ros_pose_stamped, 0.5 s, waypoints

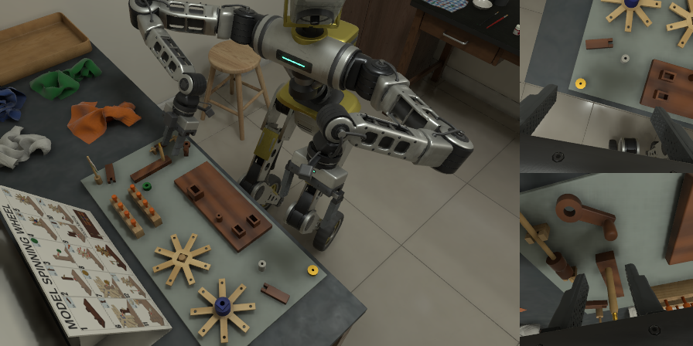R 429 -214 63, 48 -12 -87, 23 97 0, 44. L 477 270 221, 34 0 -94, -17 -98 -6, 110. Base. Camera 944 473 938, -52 -36 -77, -59 81 2
right_pose: {position: {x: 0.4290, y: -0.2135, z: 0.0630}, orientation: {x: 0.110, y: 0.960, z: -0.031, w: 0.255}}
right_gripper: {position: 0.0441}
left_pose: {position: {x: 0.4765, y: 0.2701, z: 0.2205}, orientation: {x: -0.981, y: 0.088, z: -0.173, w: 0.016}}
left_gripper: {position: 0.1100}
base: {forward: 0.0000, left: 0.0000, turn_left: 0.000}

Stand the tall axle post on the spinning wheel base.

right_pose: {position: {x: 0.4490, y: -0.2174, z: 0.0275}, orientation: {x: 0.112, y: 0.959, z: -0.026, w: 0.258}}
left_pose: {position: {x: 0.4765, y: 0.2701, z: 0.2206}, orientation: {x: -0.981, y: 0.088, z: -0.173, w: 0.016}}
